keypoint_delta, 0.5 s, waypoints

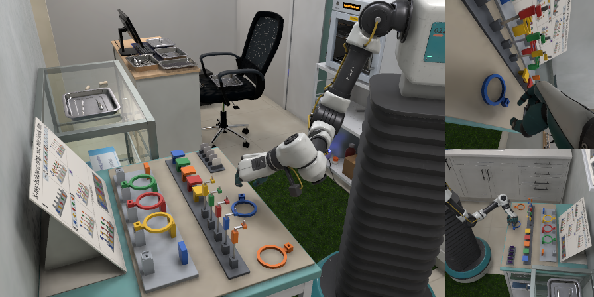R 69 624 927, -9 81 58, -99 -3 -12, 17, tips 15 24 124, 15 69 126, 7 43 75, -10 41 66, -22 39 60. Base. Camera 686, 0 48 88, 100 1 0

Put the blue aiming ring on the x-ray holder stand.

R482537493499500499508500501t500500500i500500500m500500500r500500499l500499499 B500500500
